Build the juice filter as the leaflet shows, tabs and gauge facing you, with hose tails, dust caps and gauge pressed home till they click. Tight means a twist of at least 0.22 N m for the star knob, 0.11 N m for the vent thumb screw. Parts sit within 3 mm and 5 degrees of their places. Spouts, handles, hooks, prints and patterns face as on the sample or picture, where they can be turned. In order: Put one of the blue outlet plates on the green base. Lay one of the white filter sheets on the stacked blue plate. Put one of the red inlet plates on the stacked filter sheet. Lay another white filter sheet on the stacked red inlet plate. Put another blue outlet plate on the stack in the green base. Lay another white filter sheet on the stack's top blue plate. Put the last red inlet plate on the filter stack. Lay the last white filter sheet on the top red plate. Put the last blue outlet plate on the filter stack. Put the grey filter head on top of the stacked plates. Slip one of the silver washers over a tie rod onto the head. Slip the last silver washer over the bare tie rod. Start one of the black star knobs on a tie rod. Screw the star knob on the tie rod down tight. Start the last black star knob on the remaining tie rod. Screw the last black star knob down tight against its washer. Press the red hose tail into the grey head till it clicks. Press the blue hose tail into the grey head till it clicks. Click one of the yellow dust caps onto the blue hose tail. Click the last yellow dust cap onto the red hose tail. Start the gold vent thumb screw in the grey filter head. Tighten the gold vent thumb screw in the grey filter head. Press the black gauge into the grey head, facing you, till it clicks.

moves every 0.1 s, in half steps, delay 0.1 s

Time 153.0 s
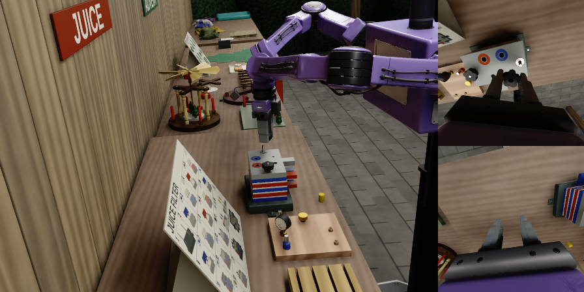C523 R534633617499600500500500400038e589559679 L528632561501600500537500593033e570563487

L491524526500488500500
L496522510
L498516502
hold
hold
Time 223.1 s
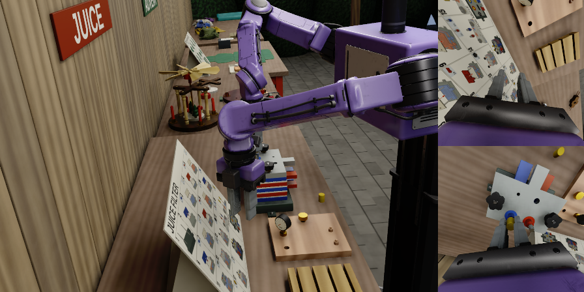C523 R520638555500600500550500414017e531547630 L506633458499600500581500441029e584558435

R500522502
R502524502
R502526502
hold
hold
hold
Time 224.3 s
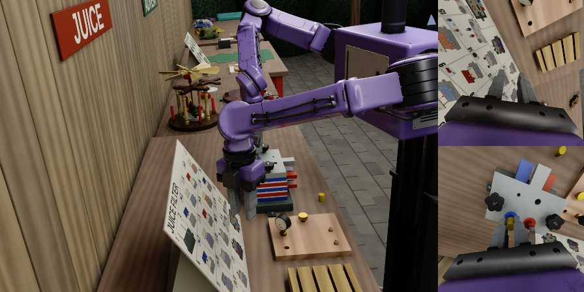C523 R520639555500600500550500414017e531549630 L506633458500600500581500441029e584558435

hold
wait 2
R500500500
hold
hold
R500500500500500500500
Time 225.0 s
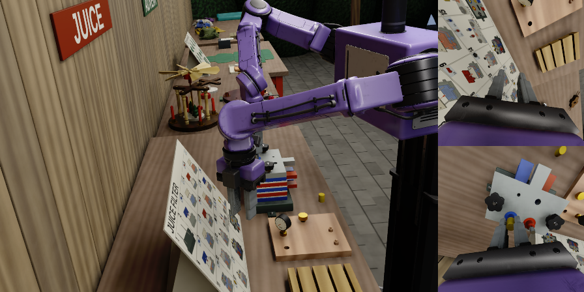C523 R520639555500600500550500414017e530548630 L506633458499600500581500441029e584558435

hold
hold
hold
hold
R500500500500500500510
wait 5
R500496500
R502478500500500498500
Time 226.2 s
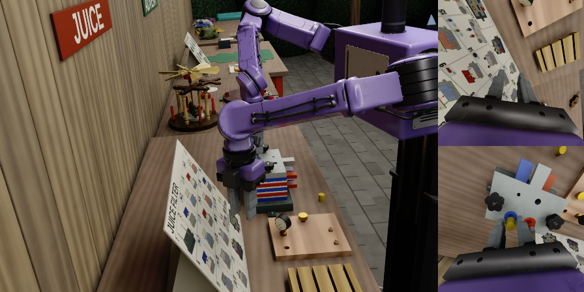C523 R520639555500600500550500414027e531548630 L506633458500600500581500441029e584558435

R504460501
R511450498500498498500
R524452490500496500500
R553468477500492500500e507478485
R582484466502490500503e500480467
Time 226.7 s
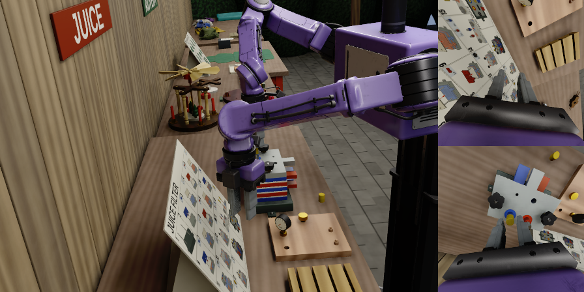C523 R520633555500600500551500414027e533545631 L506633458500600500581500441029e584558435

R604498456502488500500
R615510452500486500500
R615532452500484500500
R610552453498484498500e484502412
R602574456498484498500e480520401
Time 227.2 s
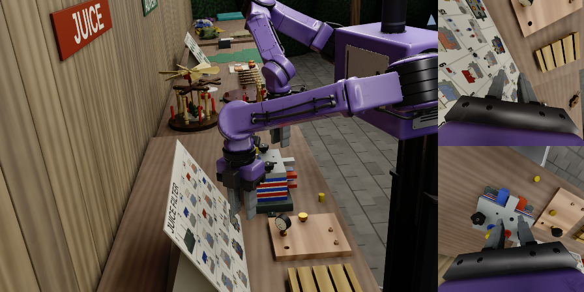C523 R540632546499600500558501419030e532540621 L506633458500600500581500441029e584558435

R591586460498486498500e479534396
R582600464500486500500e479548392
R573606471500486500500
R564610475498484500500
R552606481498486500503
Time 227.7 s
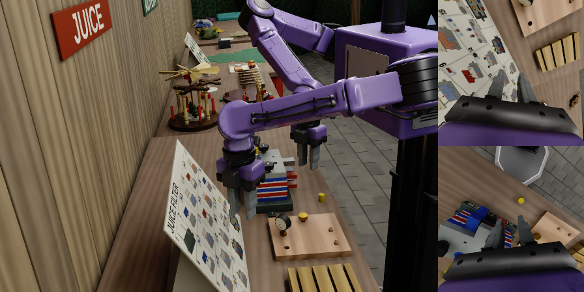C523 R559649538500600501566501425030e528546599 L506633458500600499581500441029e584558435

R537594489498490500500e494562436
R521574494498494500500
R511546498
hold
hold
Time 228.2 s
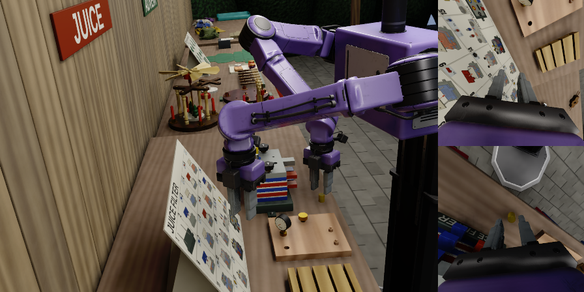C523 R566667535500600500571500430033e527557586 L506633458499600500581500441029e584558435

R502502500
hold
hold
hold
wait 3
R500510500
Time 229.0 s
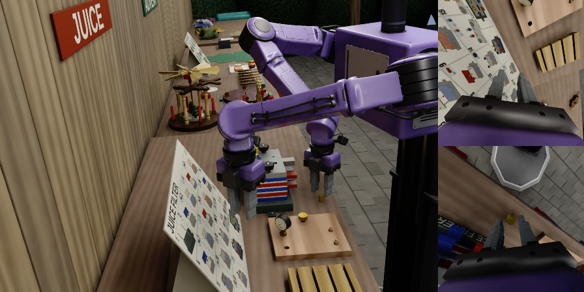C523 R566668536500600500571500430033e527558586 L506633458499600500581500441029e584558435

R500522500
R500530500
R498530500
R498522500
R500512500
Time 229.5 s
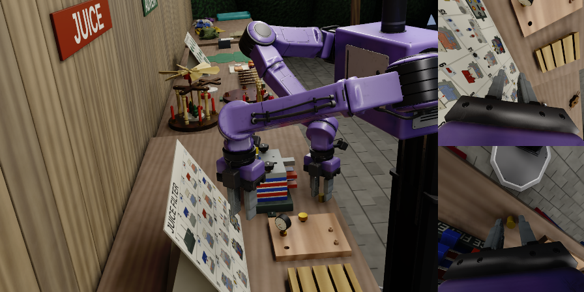C523 R566673535500600500571500430033e527561584 L506633458499600500581500441029e584558435

hold
R500500500500500500467
R500500500
hold
hold
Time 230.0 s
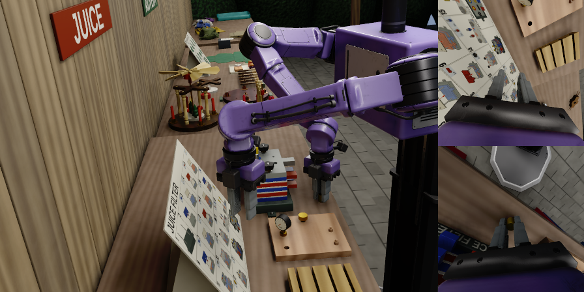C523 R566674535500600500571500430017e527562583 L506633458499600500581500441029e584558435

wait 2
R500480500
R496456501500498500500e500472520
R481428503500492500500e498454544
R464408508500484500500e498446567
R448394509500476500500e499440583
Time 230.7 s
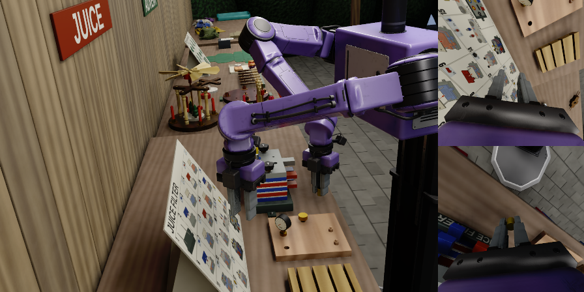C523 R564666535500600500573500432017e527558586 L506633458500600500581500441029e584558435

R437386511500472500500e503442592
R431384512502470500500e507446593
R428384513502470500500e509458593
R422386514502470500500e512468590
R414394515500468498500
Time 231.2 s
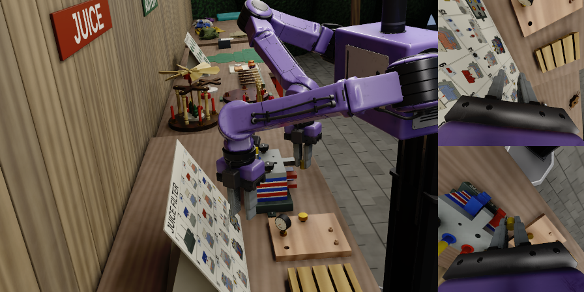C523 R553646537500600500584500445017e528547604 L506633458500600500581500441029e584558435

R397416518500468498500
R385440519500466500500e502512564
R380466520502470500500e495524548
R385486519502472500500e491532535
R410506516502480500500
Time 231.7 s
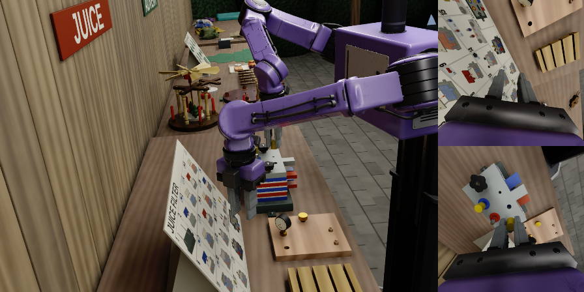C523 R530629541501600500594499467017e529546620 L506633458499600500581500441029e584558435

R437520511500486502500
R466524506
R486522501
R496514501
hold
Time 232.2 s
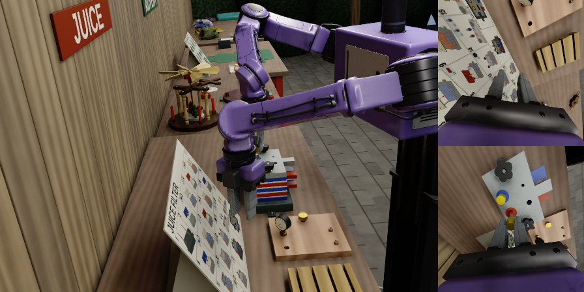C523 R520632543500600500597500475017e527551622 L506633458499600500581500441029e584558435

hold
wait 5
R502504500
R502506498
R502510498
R500510500
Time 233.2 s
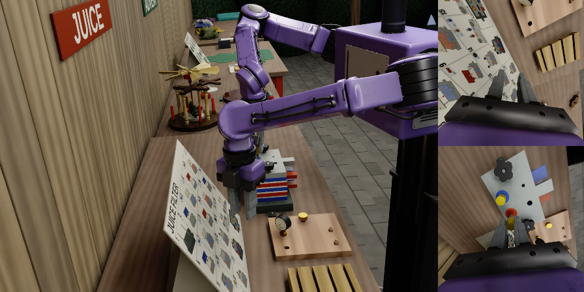C523 R520633543500600500597500475017e527551622 L506633458499600500581500441029e584558435

R500508500
hold
hold
hold
R500506500
R500514500
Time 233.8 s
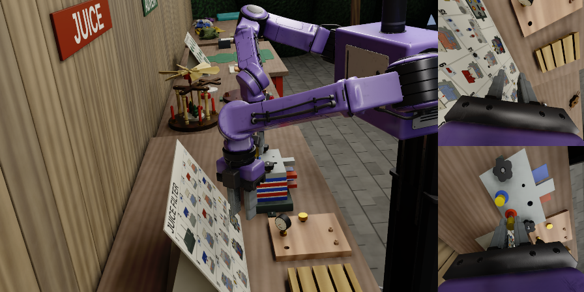C523 R520635543500600500597500475017e527552622 L506633458499600500581500441029e584558435

R500520500
R500522500
R500522500
R502522500e494516497
R502522500
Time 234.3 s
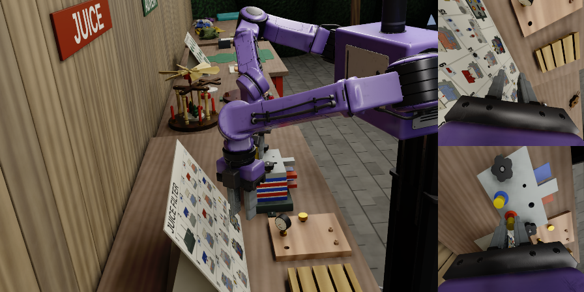C523 R520638543500600500597500475017e526553621 L506633458499600500581500441029e584558435

R502526500
hold
hold
hold
R500518500
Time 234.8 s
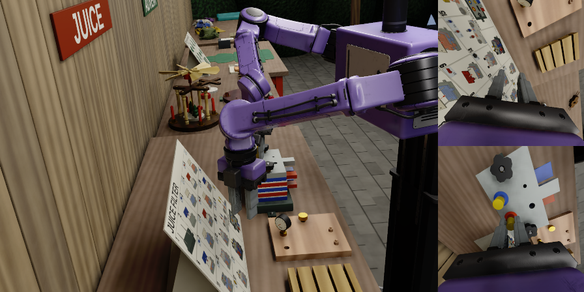C523 R520639543499600500597501475017e526554621 L506633459499600499581500441029e584558435

R500510500
R500504500
R500498500
R500496500
hold
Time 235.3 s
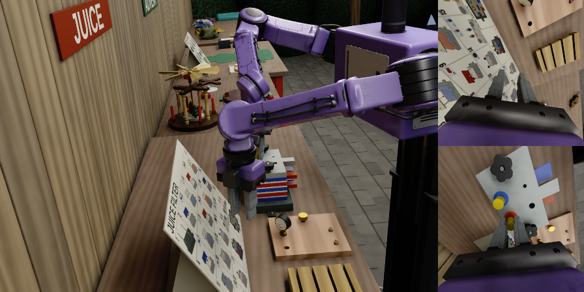C523 R520639543500600500597500475017e526554621 L506633458500600500581500441029e584558435

hold
hold
R502496500500500500510
hold
hold
hold
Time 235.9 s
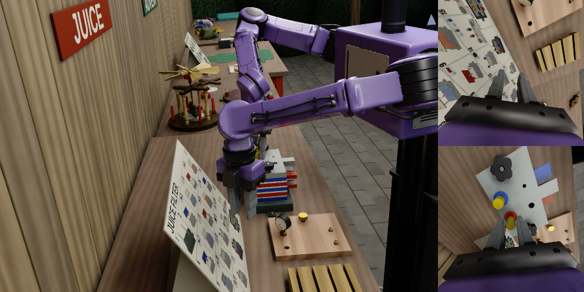C523 R520639543500600500597500475027e526554621 L506633458499600500581500441029e584558435

R500492500 L506500509500496500500
R500474500 L520500524500488500500
R499458506e508486512 L540500546500478500503
R501452518 L561500566500468500500
R498460546 L576502583500460500500
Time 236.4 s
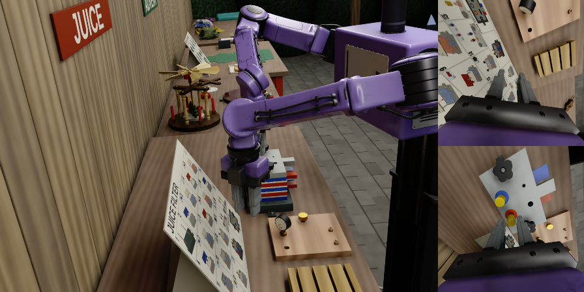C523 R520635543500600500597500475027e527552622 L508633461499600499584500445029e585557434

R494476584 L584508593500454500500
R493492617e538512613 L584520595500452500500
R491502637e549526629 L582534595502452498500
R489506645e561538631 L579548590502450498503
R491506647e575544632 L576562585502450498500
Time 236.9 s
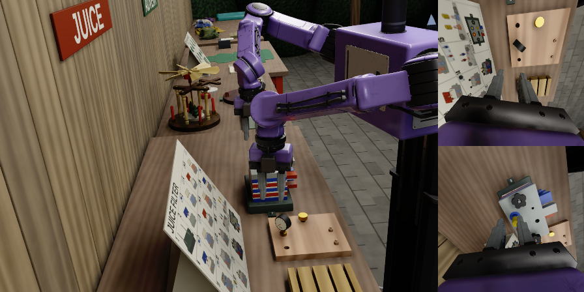C523 R518631562500600499597500475027e533552639 L526637481499600499597500476035e589557432

R491506647e587552624 L573574581502450500500
R491504647e597564616 L571584578502450500500
R491506647502500498503e604576607 L569588576500450500500
R491506649 L566588573500452498500
R491506649 L555582563502460498503
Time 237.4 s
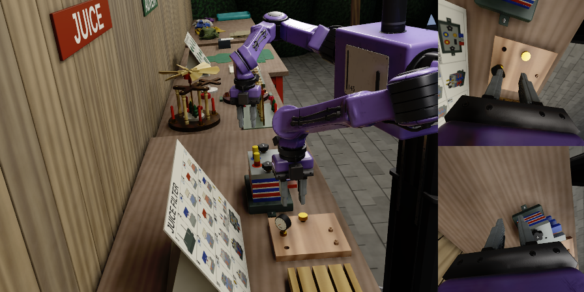C523 R516631589500600499597500475030e551564665 L539651496500600500600501508035e585563433

R491506649 L541574544502470500500
R491506647 L524556525
R492506643 L512534510
R492506629
R494506609 L502504500500498500500
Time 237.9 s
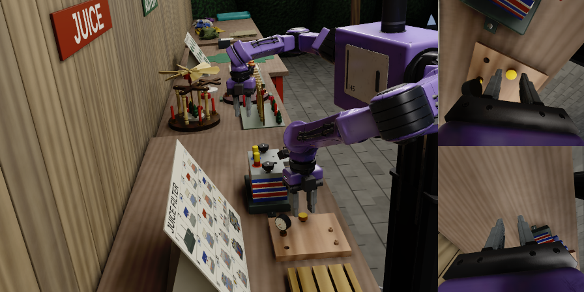C523 R514632621500600499597500475030e574581678 L547665505500600500596500527038e579571437

R496504579
R497502546
hold
hold
hold
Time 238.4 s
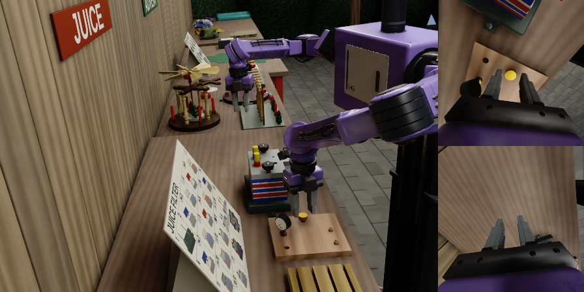C523 R514633634500600500597499475030e583588679 L547665505500600500596500528038e579572437

hold
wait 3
L500508500500502500500
L500516500500504500500
L500520500
L500520500
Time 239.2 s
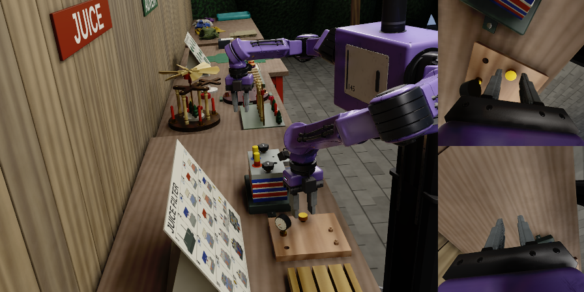C523 R514633634500600500597500475030e583588679 L547666505500600500596500527038e579572437

L500514500
hold
hold
L500502500500500500461
hold
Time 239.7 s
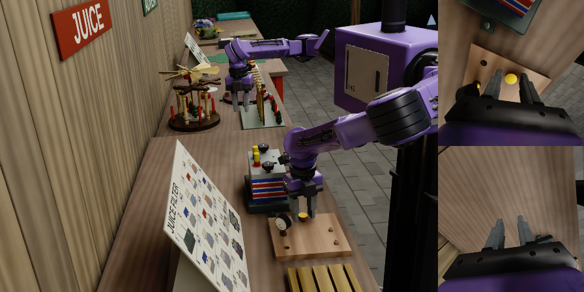C523 R514633634500600500597500475030e583588679 L547668505500600500597500526038e578574437

hold
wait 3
L500488500
L500474500
L500456502500498500500
L499442508500494498500
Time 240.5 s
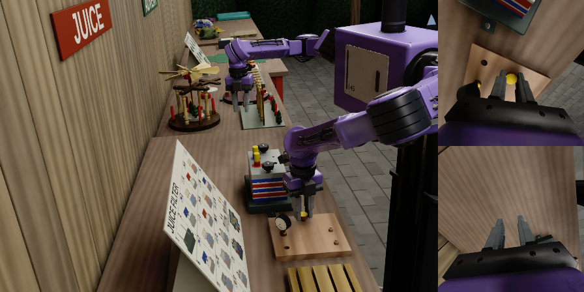C523 R514633634500600500597500475030e583588679 L547667505500600500597500526023e578573437

L494428521500480500500e502474500
L491418537500468500500
L487412548500458500500
L485410556500452500500
L484414562500450498500
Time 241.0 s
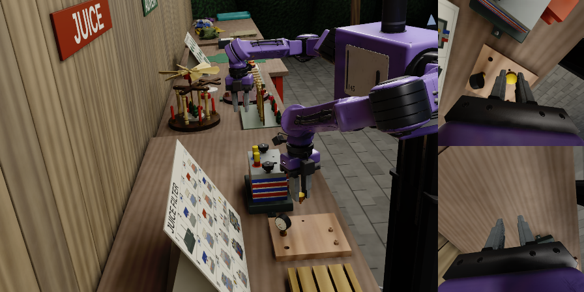C523 R514633634500600500597500475030e583588679 L545653509500600500592500540023e578567438

L483422568500448500500
L480436576500448500500
L478450583500450500500
L477466593500450500500
L475480599500450500500
